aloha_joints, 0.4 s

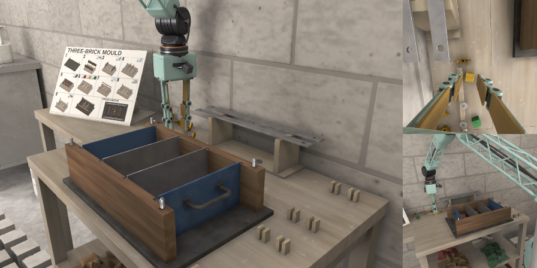R joints -15 56 76 0 49 122, 940 242 50, 0 0 -100, -96 29 0, 40. Torso joints 159. Base. Camera 163 -610 448, 68 65 -35, 69 -73 -2
[-0.260, 0.970, 1.327, -0.001, 0.849, 2.129, 0.23, 0.159, 0.000, 0.000, 0.000]

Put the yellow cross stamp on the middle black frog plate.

[-0.260, 0.984, 1.333, -0.001, 0.826, 2.129, 0.23, 0.159, 0.000, 0.000, 0.000]
